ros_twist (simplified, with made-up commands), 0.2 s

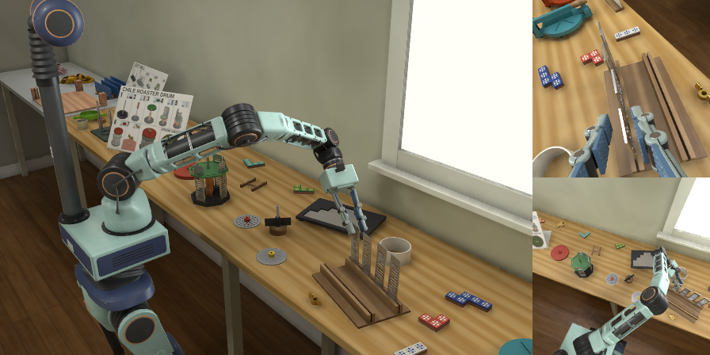R 570 -368 1011, -17 -69 -71, -97 24 0, 28. Base. Camera -462 -1333 1809, 54 73 -42, 80 -60 -2

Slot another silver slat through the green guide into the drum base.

twist: {linear: {x: 0.000, y: 0.000, z: 0.000}, angular: {x: 0.00, y: 0.00, z: 0.00}}
gripper: {position: 0.000}
cmd_vel: {linear: {x: 0.000, y: 0.000}, angular: {z: 0.00}}
